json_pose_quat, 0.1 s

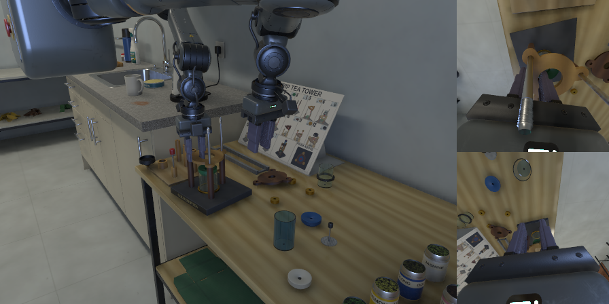R 351 -273 1008, -1 17 -99, -100 -8 0, 28. L 309 -18 902, 0 0 -100, 97 -24 0, 28. Base. Camera -133 -895 1312, 50 78 -38, 84 -55 -2
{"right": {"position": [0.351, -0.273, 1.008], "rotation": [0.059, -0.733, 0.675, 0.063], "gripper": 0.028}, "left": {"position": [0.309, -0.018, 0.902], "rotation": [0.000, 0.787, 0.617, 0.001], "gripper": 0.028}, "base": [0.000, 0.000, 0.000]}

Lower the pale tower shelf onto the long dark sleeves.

{"left": {"gripper": 0.043}}
